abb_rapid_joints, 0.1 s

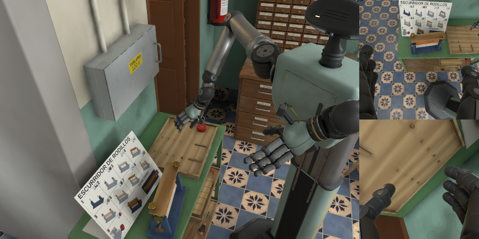R joints 67 113 -122 127 -11 -33 79, 264 -545 177, 40 -24 -89, 92 3 40, 73, tips 0 -47 145, 23 45 147, 0 44 147, -23 45 147. L joints 103 62 -54 142 -71 17 -143, 414 89 621, 40 -62 -68, -85 -53 -2, 126, tips 0 76 145, 23 -74 147, 0 -74 147, -23 -74 147. Torso joints 940. Base. Camera 890 467 1195, -39 -67 -63, -85 53 -3
T_ROB_R: MoveAbsJ [66.6,113.2,-122.2,127.0,-10.6,-32.8,79.4], vmax, fine, tool0;
T_ROB_R: g_MoveTo 73.4;
T_ROB_R: Set_thumb [0.0,-46.6,145.2];
T_ROB_R: Set_index [23.0,44.9,146.7];
T_ROB_R: Set_middle [0.0,44.5,146.7];
T_ROB_R: Set_ring [-23.0,45.0,146.7];
T_ROB_L: MoveAbsJ [102.5,61.7,-53.6,141.6,-70.9,16.8,-142.8], vmax, fine, tool0;
T_ROB_L: g_MoveTo 126.1;
T_ROB_L: Set_thumb [0.0,75.8,144.9];
T_ROB_L: Set_index [23.0,-74.1,146.5];
T_ROB_L: Set_middle [0.0,-74.1,146.5];
T_ROB_L: Set_ring [-23.0,-74.1,146.5];
Set_torso [940.0];
Set_base [0.0,0.0,0.0];

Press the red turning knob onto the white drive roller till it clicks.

T_ROB_R: MoveAbsJ [65.5,113.7,-121.0,122.7,-20.4,-28.7,89.1], vmax, fine, tool0;
T_ROB_R: g_MoveTo 74.5;
T_ROB_R: Set_thumb [0.0,-47.4,145.2];
T_ROB_R: Set_index [23.0,44.6,146.8];
T_ROB_R: Set_middle [0.0,45.3,146.6];
T_ROB_R: Set_ring [-23.0,45.4,146.7];
T_ROB_L: MoveAbsJ [102.4,61.7,-53.6,141.6,-70.9,16.7,-142.8], vmax, fine, tool0;
Set_torso [941.0];
Set_base [-0.1,-0.1,0.0];
